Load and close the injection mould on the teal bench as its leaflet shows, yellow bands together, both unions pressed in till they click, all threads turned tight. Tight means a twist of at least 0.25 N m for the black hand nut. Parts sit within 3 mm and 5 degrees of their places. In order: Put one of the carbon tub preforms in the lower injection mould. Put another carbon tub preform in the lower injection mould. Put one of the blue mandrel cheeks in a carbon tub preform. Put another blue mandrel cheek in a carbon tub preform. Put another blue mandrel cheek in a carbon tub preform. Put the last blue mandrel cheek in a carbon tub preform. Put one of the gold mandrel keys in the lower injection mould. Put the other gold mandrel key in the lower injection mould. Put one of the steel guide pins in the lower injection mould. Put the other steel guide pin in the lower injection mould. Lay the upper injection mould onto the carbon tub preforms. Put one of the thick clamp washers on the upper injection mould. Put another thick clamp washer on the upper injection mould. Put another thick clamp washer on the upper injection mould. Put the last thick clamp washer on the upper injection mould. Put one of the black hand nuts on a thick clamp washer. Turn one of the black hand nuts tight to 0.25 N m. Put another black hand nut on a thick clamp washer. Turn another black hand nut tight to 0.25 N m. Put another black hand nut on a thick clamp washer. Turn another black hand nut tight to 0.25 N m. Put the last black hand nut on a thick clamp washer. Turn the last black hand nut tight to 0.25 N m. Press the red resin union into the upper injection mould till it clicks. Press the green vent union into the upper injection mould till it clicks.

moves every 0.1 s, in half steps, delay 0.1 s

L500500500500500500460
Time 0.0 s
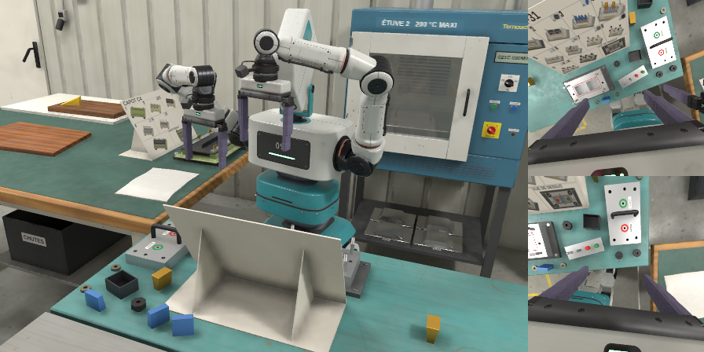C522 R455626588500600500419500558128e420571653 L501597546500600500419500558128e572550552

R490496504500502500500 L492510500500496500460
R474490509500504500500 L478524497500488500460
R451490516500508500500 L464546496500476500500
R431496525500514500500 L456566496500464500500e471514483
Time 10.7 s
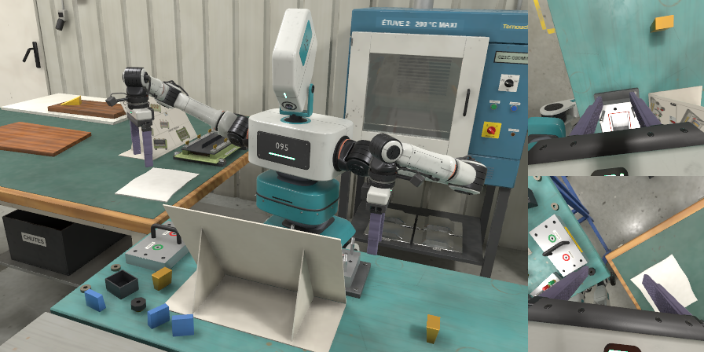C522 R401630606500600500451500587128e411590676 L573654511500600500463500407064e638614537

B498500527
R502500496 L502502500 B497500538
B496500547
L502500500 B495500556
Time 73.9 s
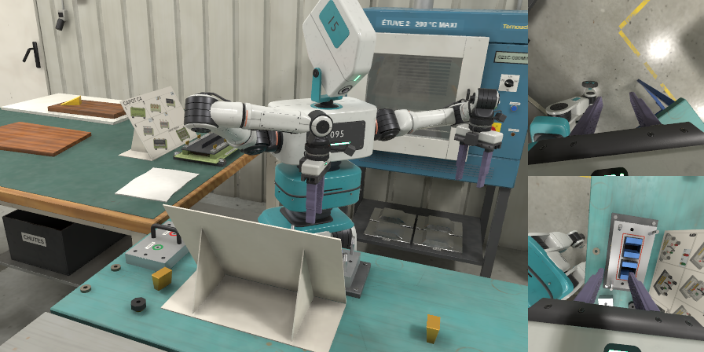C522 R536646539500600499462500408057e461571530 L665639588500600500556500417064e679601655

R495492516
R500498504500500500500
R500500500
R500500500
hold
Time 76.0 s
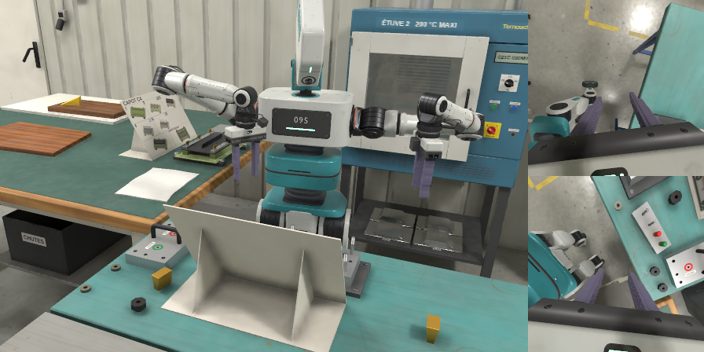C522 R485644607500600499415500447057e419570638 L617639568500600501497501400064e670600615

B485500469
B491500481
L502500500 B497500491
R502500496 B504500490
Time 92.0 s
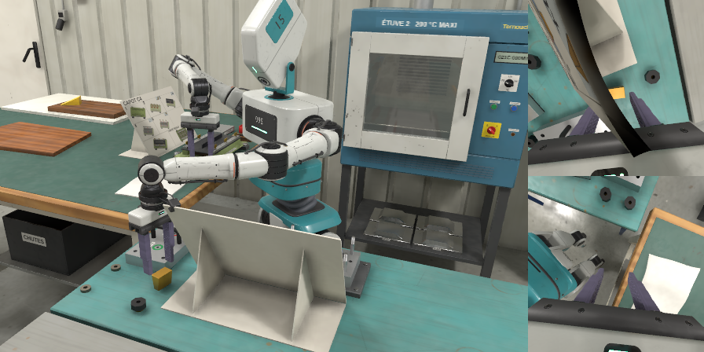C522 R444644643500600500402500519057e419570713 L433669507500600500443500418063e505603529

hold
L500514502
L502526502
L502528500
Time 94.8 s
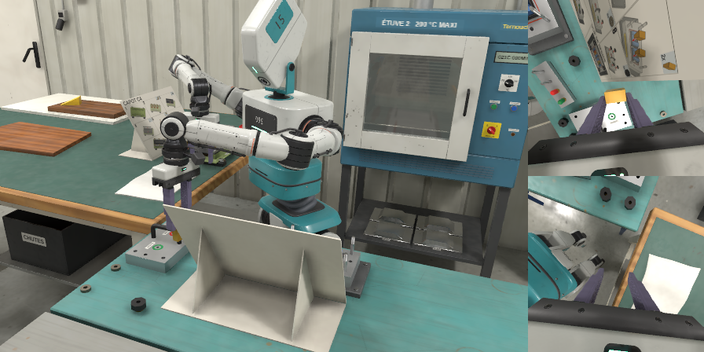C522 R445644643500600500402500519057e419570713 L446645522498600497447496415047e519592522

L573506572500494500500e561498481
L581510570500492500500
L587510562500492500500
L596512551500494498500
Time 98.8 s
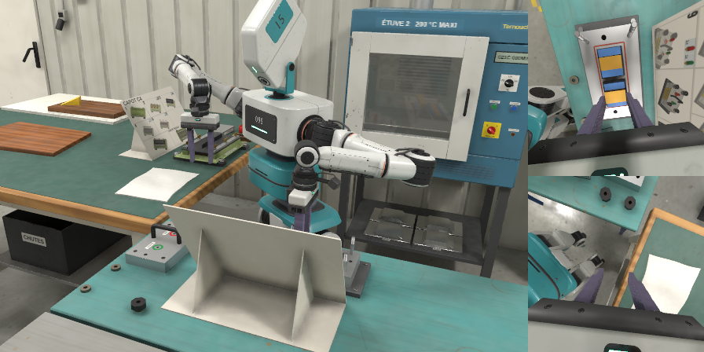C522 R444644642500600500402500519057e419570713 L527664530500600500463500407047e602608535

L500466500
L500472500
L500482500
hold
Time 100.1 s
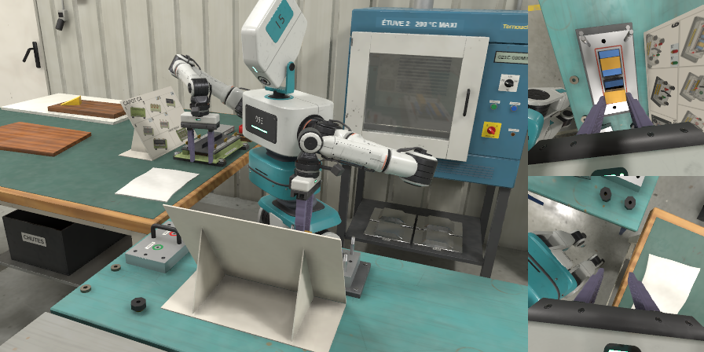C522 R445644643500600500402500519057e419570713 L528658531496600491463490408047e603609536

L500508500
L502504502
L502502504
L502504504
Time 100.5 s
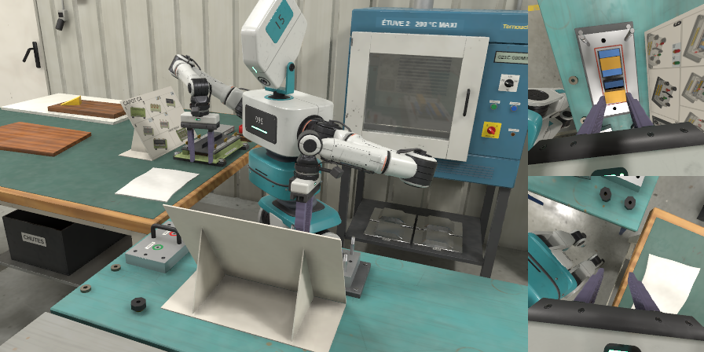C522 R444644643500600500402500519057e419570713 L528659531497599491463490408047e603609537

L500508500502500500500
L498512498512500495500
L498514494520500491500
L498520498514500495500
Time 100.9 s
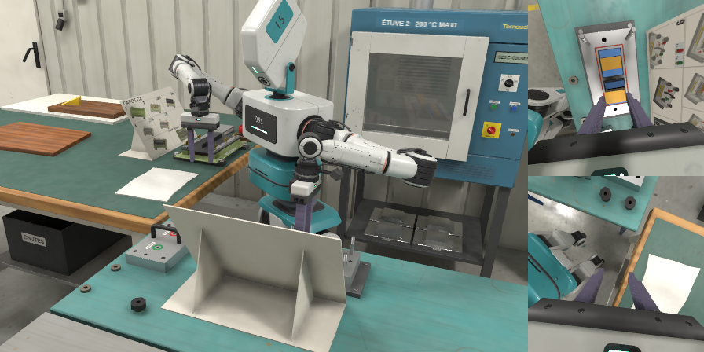C522 R445644643500600500402500519057e419570713 L528661531498600494463493407047e603609536

L498524500
L500524502
L500520502500500500500
hold
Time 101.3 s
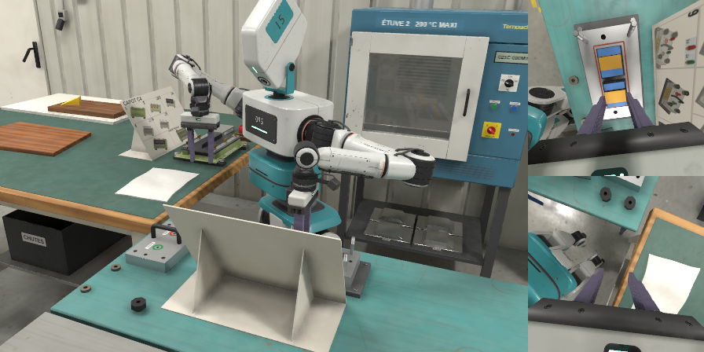C522 R445644643500600500402500519057e419570713 L527665530500600499463499407047e602608535

hold
L502514502
hold
L502512502
L502500502
L502484502
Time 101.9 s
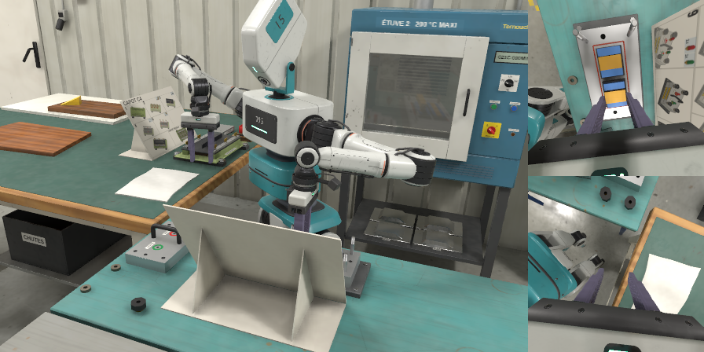C522 R445644643500600500402500519057e419570713 L527665530499600499463498407047e602608536

L500470502
L500462502
L500464502
L500470500
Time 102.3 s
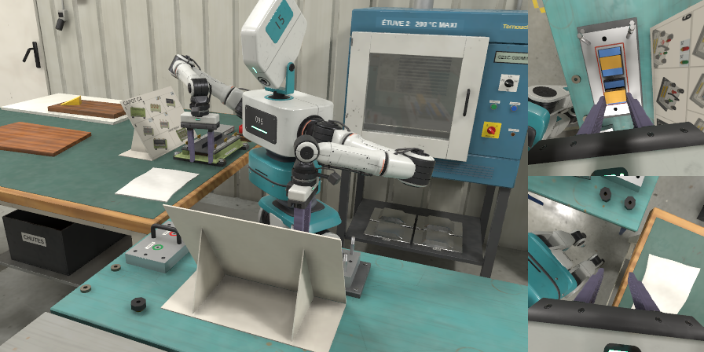C522 R444644643500600500402500519057e419570713 L527660531500600500463500407047e601608534

L500482498
hold
L500498500
hold
L500500500498500500500
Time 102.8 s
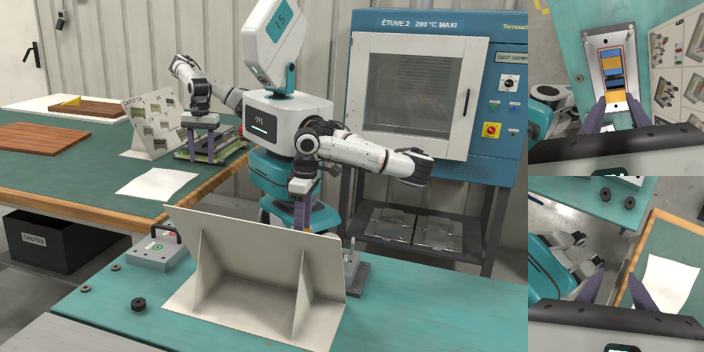C522 R445644643500600500402500519057e419570713 L527656531500600501463501407047e600608533

L500502500494500502500
L500504502488500505500
L502506502488500505500
L502506502490500504500
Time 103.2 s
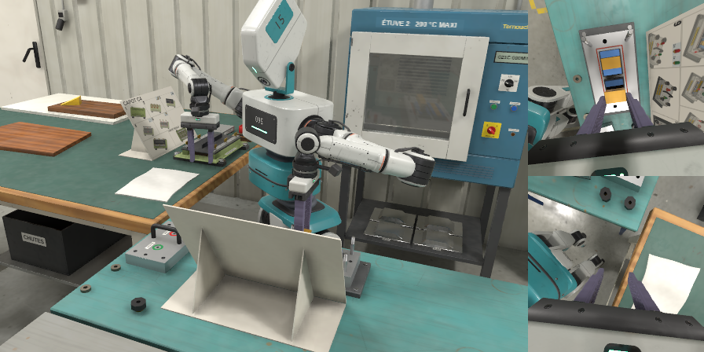C522 R444644643500600500402500519057e419570713 L527657531499600496463495407047e601608535

L500506500494500502500
L500508500
L500508500
L500508500e504508502
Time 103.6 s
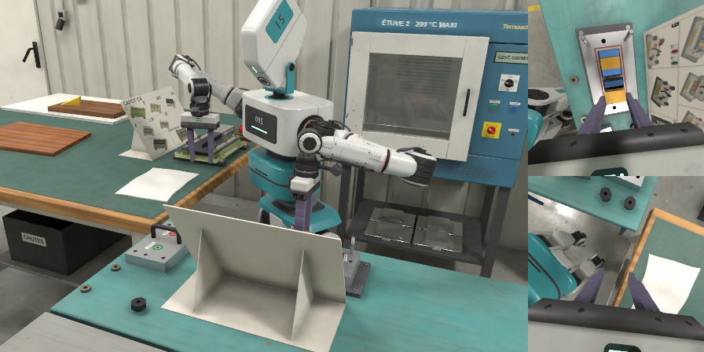C522 R444644643500600500402500519057e419570713 L527658531497599490463490408047e603608536

L502504502
L502502504
L502504502
L500508500502500500500
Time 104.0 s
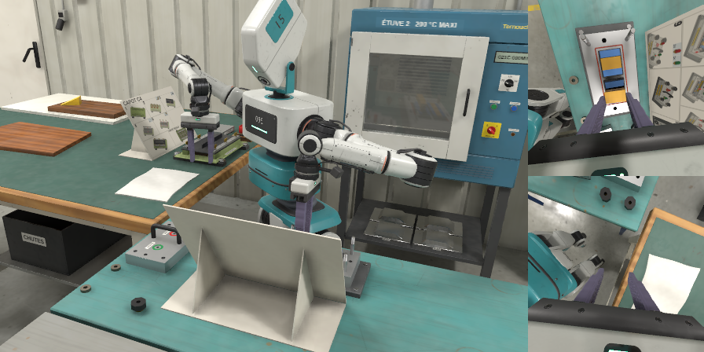C522 R445644643500600500402500519057e419570713 L528659531497599490463490408047e603609537

L498512498512500497500
L498514496518500493500
L498520498514500493500
L498524500
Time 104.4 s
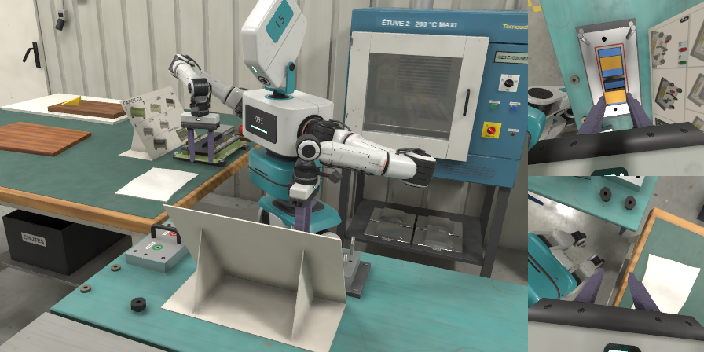C522 R445644643500600500402500519057e419570713 L527662531499600498463498407047e602608535

L500522502
L500520502
L502516502
hold
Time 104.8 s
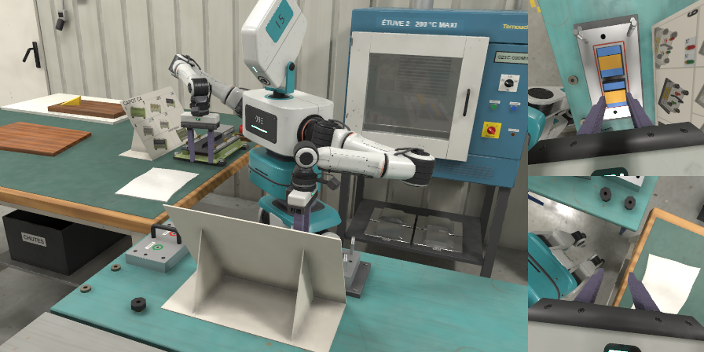C522 R445644643500600499402500519057e419570713 L527665530500600499463499407047e601608535

hold
hold
L502498502
L502482502
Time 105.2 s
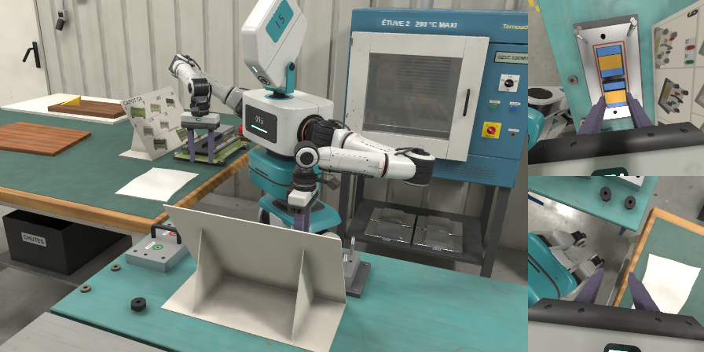C522 R445644643500600500402500519057e419570713 L527665531500600498463498407047e602608535

L500468500
L500460502
L500462502
L500468500
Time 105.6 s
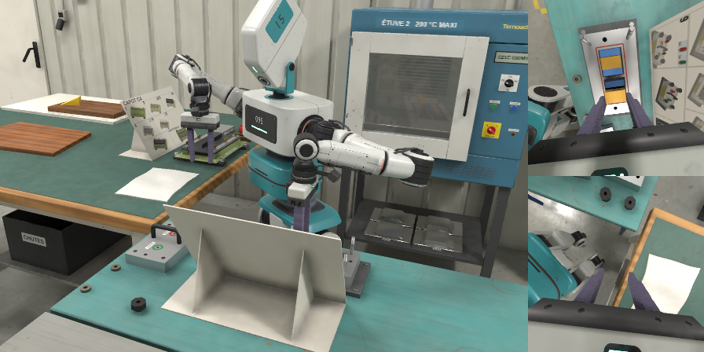C522 R444644643500600500402500519057e419570713 L527659531501600500463500407047e600608534

L500480498
L500492500
hold
hold
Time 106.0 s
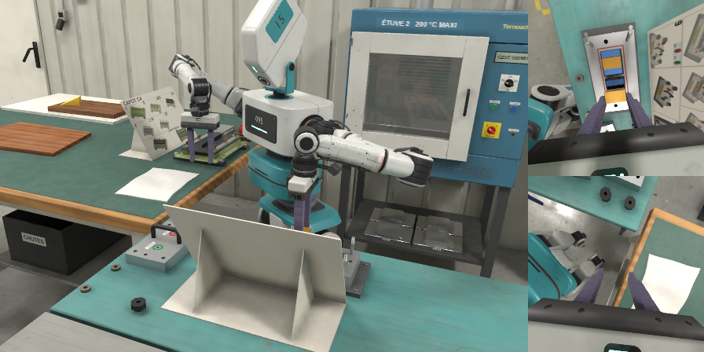C522 R444644643500600500402500519057e419570713 L527655531501600500463500407047e599607533

L502506500494500504500
L502510500488500505500
L502508502488500505500
L500508502490500506500
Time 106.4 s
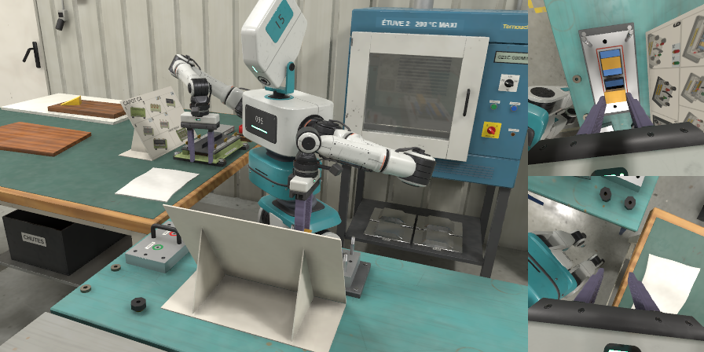C522 R445644643500600500402500519057e419570713 L527657531498600494463494407047e601608535

L500508500e508510508
L502508500
L500508500
L500508500
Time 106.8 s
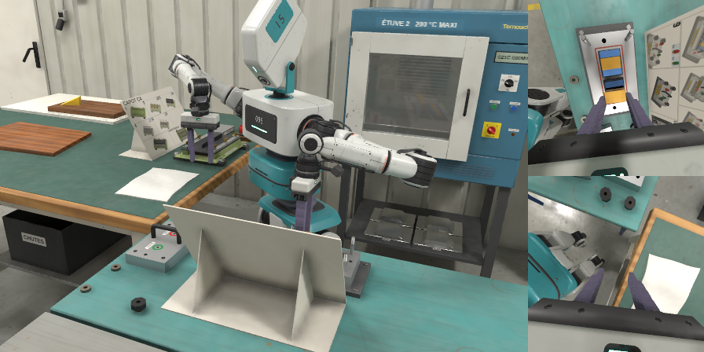C522 R445644643500600500402500519057e419570713 L528659531496600491463490407047e603609537

L500504502
L502502504
L502504502
L502508500
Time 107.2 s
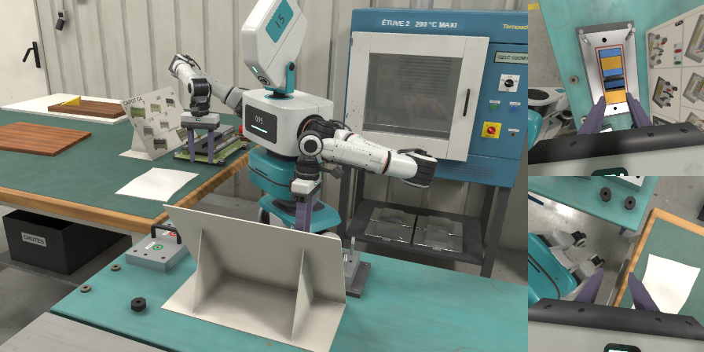C522 R444644643500600500402500519057e419570713 L528660531496599491463490408047e604609537

L500512498510500494500
L496514496520500491500
L496516496
L498516498504500498500
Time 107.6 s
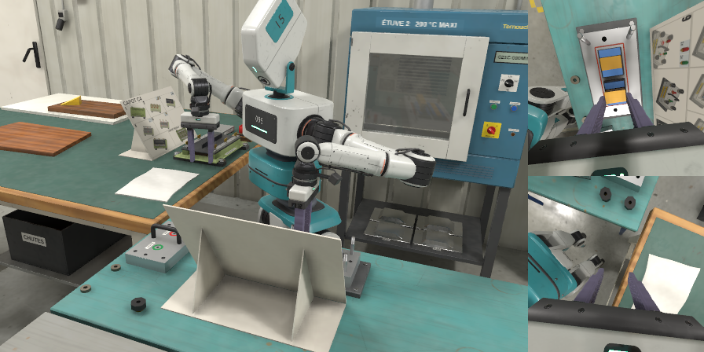C522 R444644643500600500402500519057e419570713 L527662530500600500463500407047e602608535

L500514500
L500512500
L500510498
L500510500
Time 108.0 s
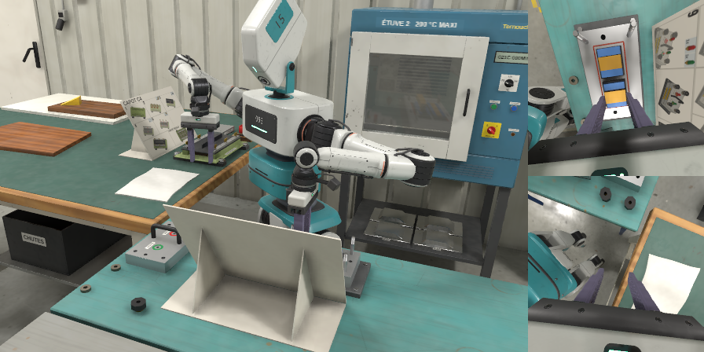C522 R444644643500600500402500519057e419570713 L527665530500600500463500407047e601608535

L500512500
L500516502
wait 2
L500512502
L500506502
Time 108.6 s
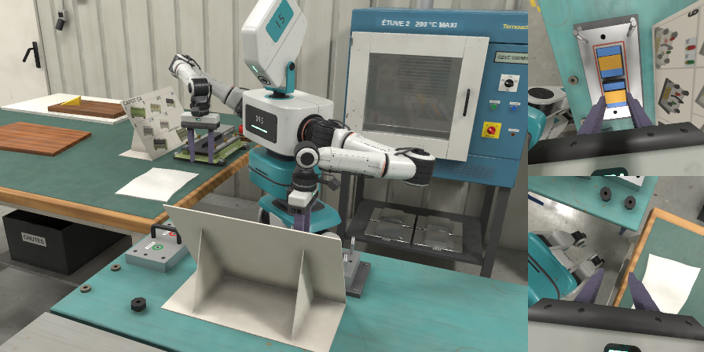C522 R445644643500600499402500519057e419570713 L527665530500600500463500407047e602608535

L500504502
L500502502
L500500502
hold
hold
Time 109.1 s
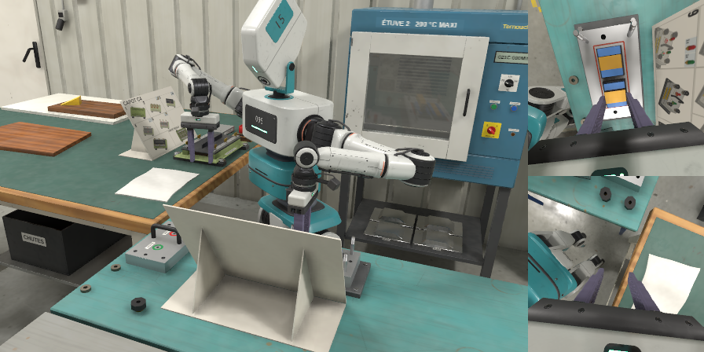C522 R444644643500600500402500519057e419570713 L527665530500600500463500407047e601608535

L500502502500500500510
L500502502500500500505
hold
hold
hold
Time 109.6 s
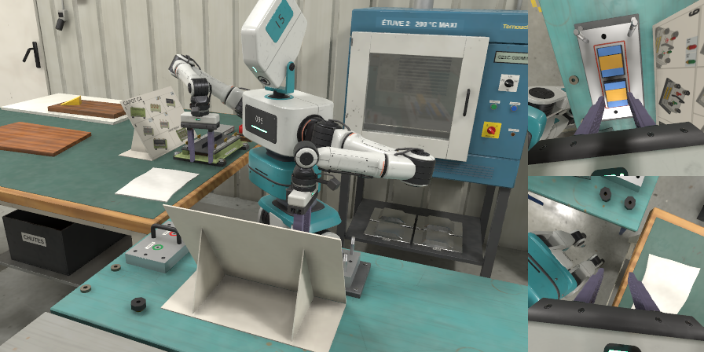C522 R444644643500600500402500519057e419570713 L527665531500600500463500407052e601608535

hold
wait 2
L500486500
L500472500
L494458504500502500500
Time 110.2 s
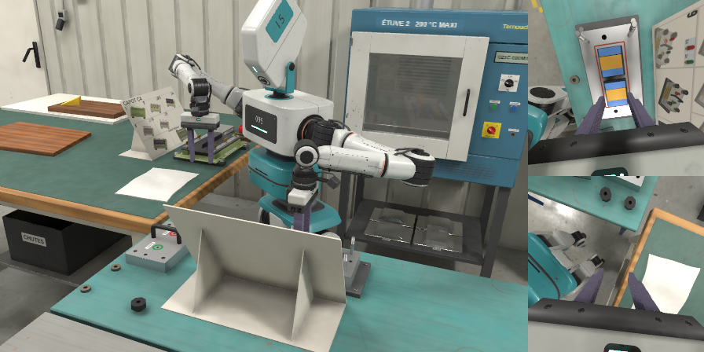C522 R445644643500600500402500519057e419570713 L527663531500600500463500407052e601608535

L485448511
L466452530500504500500
L446466549500506500500
L433490559500506500500
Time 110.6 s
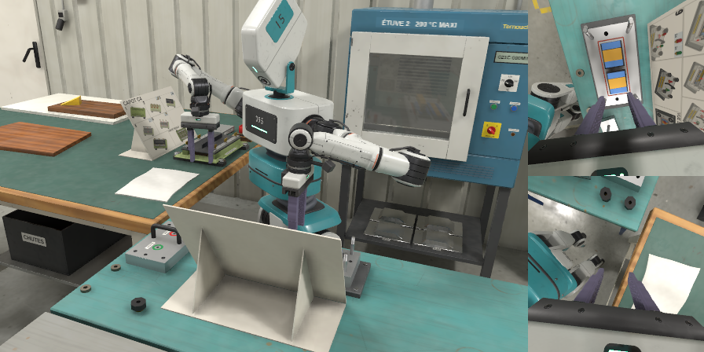C522 R445644643500600500402500519057e419570713 L522653535500600500461500408052e596606530

L431510563502506500500
L431524563502508500500
L431528561502508500500e404480465
L437530555e411484474
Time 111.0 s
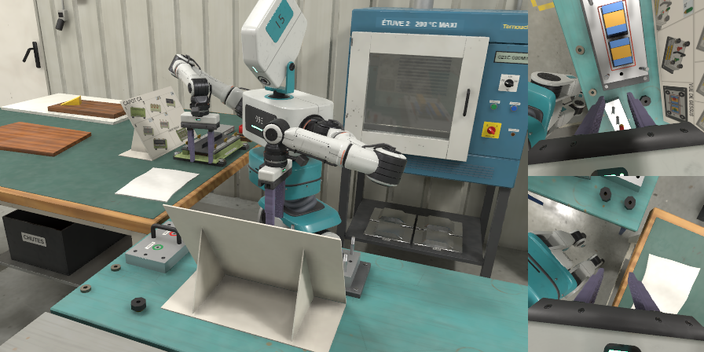C522 R445644643500600500402500519057e419570713 L507656549501600500456500410052e577602520

L446530547500504502500e421488482
L462528534
L477522519
L490512507
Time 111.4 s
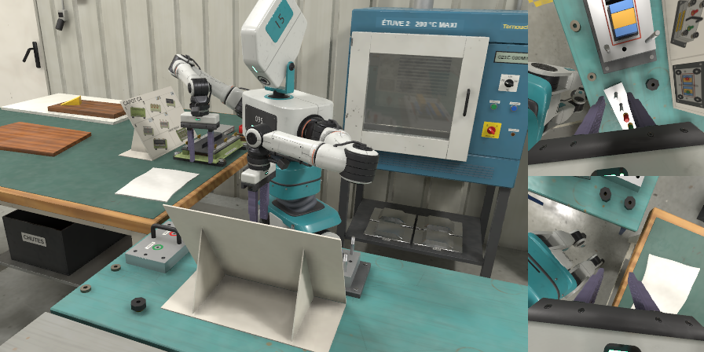C522 R444644643500600500402500519057e419570713 L497662558501600500454500411052e559599516

L498504502
hold
L500500500
L500504500500500500472
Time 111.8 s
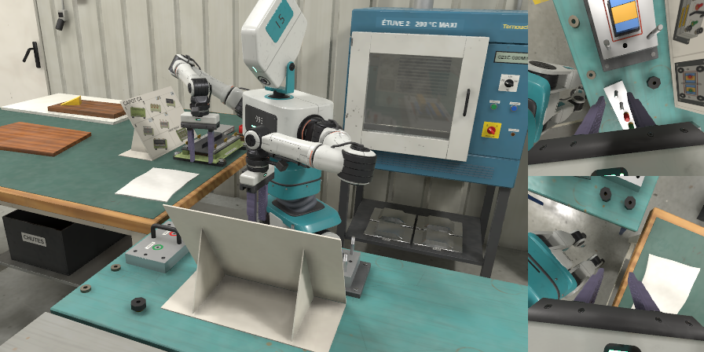C522 R445644643500600500402500519057e419570713 L496663559500600500454500411052e557599515

L500522500
L500538500
L502540500
L500532500
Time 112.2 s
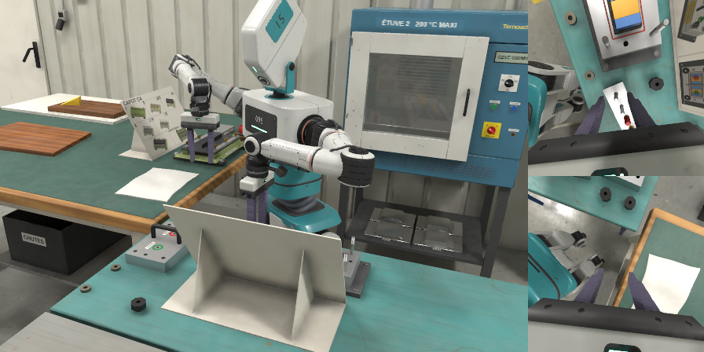C522 R445644643500600500402500519057e419570713 L496668559500600500454500411043e557601515

L500518500
hold
hold
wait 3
L500500500500500500476
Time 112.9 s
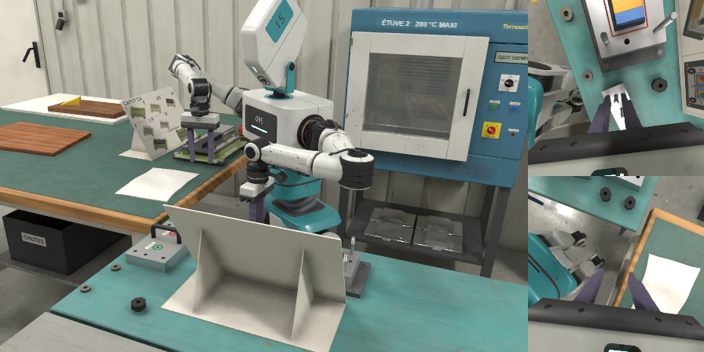C522 R444644643500600500402500519057e419570713 L496672559500600500454500411024e557602515

hold
hold
hold
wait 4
L500492500
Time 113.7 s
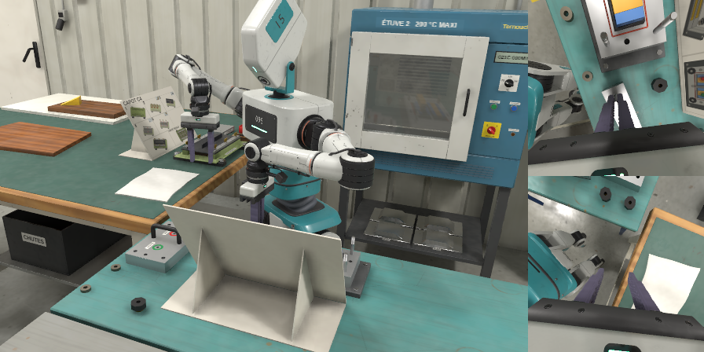C522 R445644643500600500402500519057e419570713 L496672559500600500454500411009e557602515

L500476500
L508460492
L523452477500498500500
L542454456500494500500
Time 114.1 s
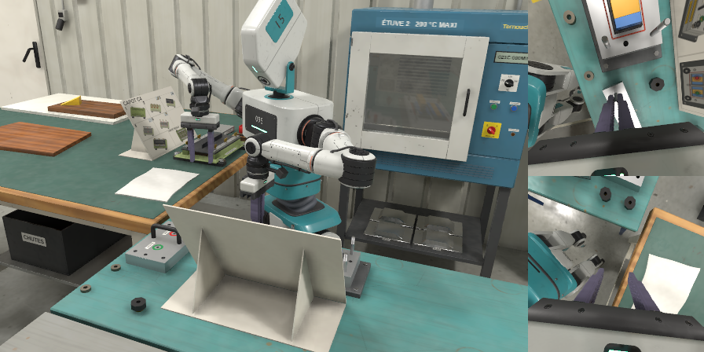C522 R444644643500600500402500519057e419570713 L497667558500600500454500411009e559601515

L561464437500492498500
L572472429500490498500
L570480429500490498500
L557492443498492498500
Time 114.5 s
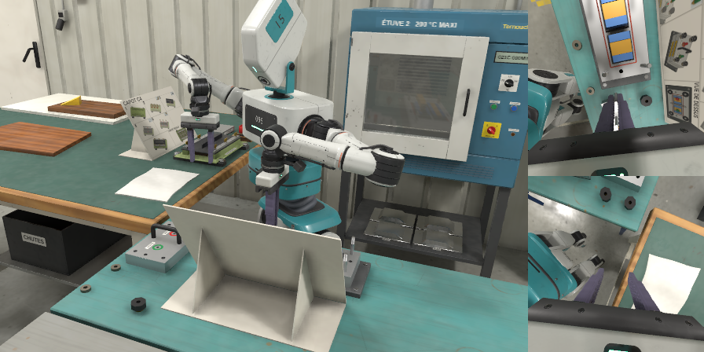C522 R445644643500600500402500519057e419570713 L509658546500600501459500409009e579602521

L536508462
L517512479498498500500
L506508490
L502502498
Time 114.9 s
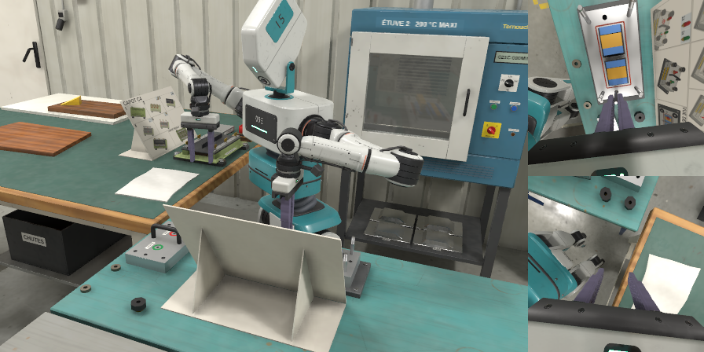C522 R444644643500600500402500519057e419570713 L517659537500600500462500407009e591605527

hold
hold
L500504500500500498500
L500508500
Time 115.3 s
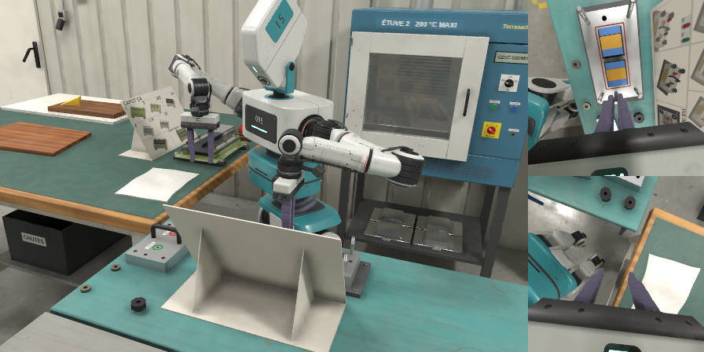C522 R444644643500600500402500519057e419570713 L518659537500600500462500407009e591605527

L500518502
L500526502
L500530500
L500530500
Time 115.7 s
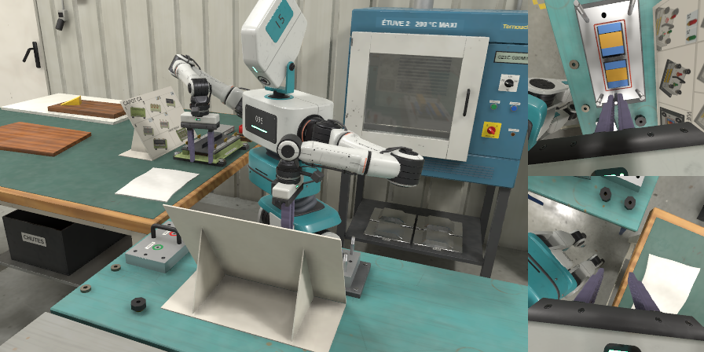C522 R445644643500600500402500519057e419570713 L518663537501600500462500407009e591605527

L500526500
L500520500
L500510500
hold
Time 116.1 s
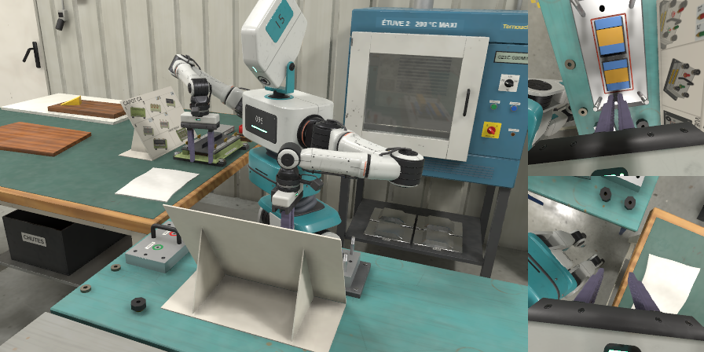C522 R445644643500600500402500519057e419570713 L518669537501600500462500407009e591605527

hold
L500500500500500500510
hold
hold
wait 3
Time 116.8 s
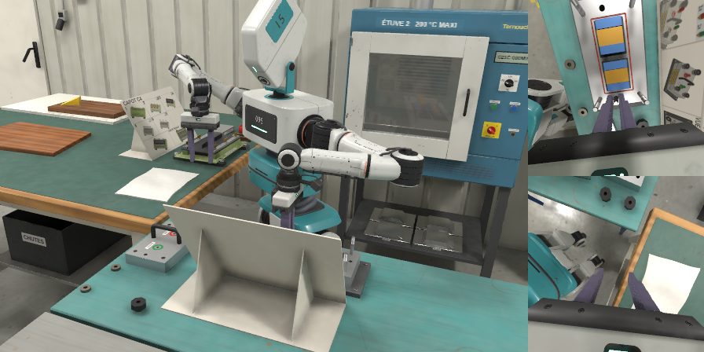C522 R444644643500600500402500519057e419570713 L518669537501600500462500407019e592605527

L500492500
L500478500
L492468506
L479462515
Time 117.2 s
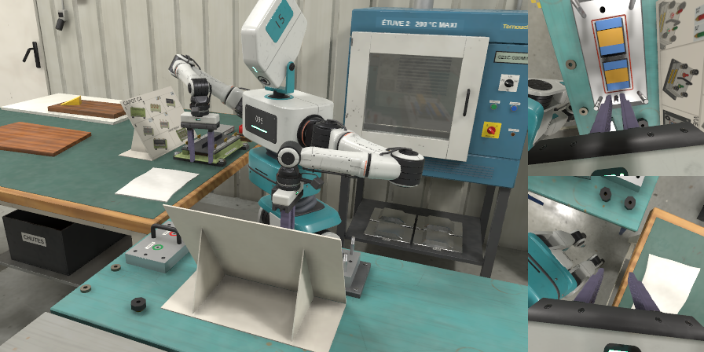C522 R444644643500600500402500519057e419570713 L518667537501600500462500407019e592605527

L460466530500504500500
L436480549500506500500
L421494560500508500500e392476457
L417500564502508500500e384472464
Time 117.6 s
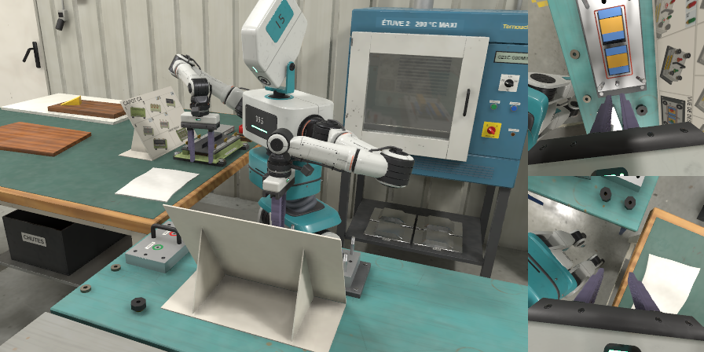C522 R445644643500600500402500519057e419570713 L509660543500600499460500408019e580603521

L421502560502508500500e389476475
L429508557500508502500
L442512545500506502500
L460516530
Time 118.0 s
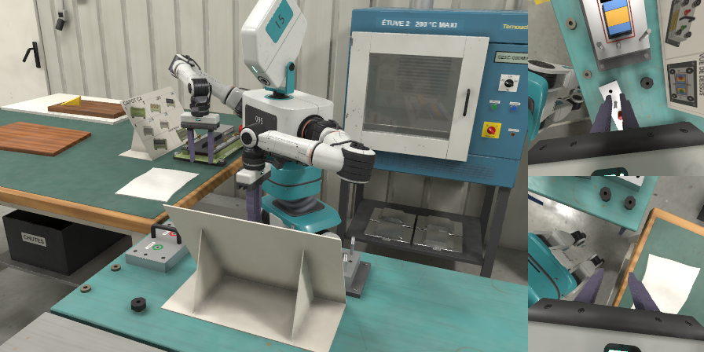C522 R444644643500600500402500519057e419570713 L492661556501600499455500411019e554598515

L479514517
L492506506
hold
hold
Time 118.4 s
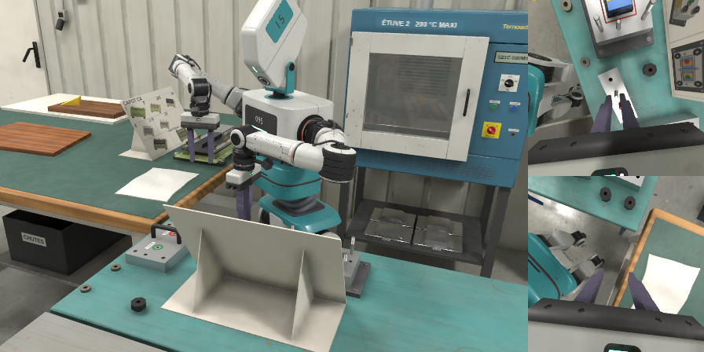C522 R444644643500600500402500519057e419570713 L486663561500600500454500411019e545598515

hold
L500522500500502500505
L500542500
L500542498
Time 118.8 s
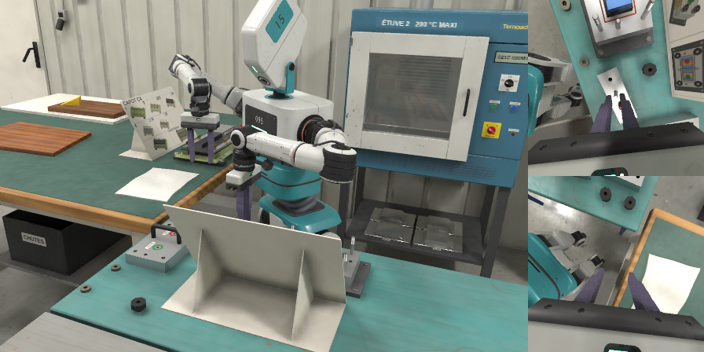C522 R445644643500600500402500519057e419570713 L486665561500600500453500412019e546599515

L500530498
L500516500
hold
hold
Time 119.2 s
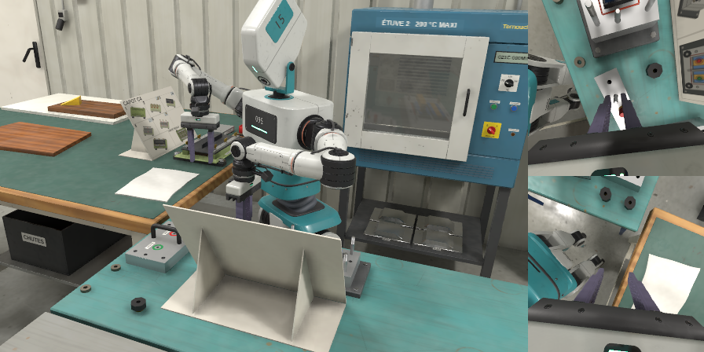C522 R445644643500600500402500519057e419570713 L486672561500600500453500412024e546602515

hold
hold
L500500500500500500476
hold
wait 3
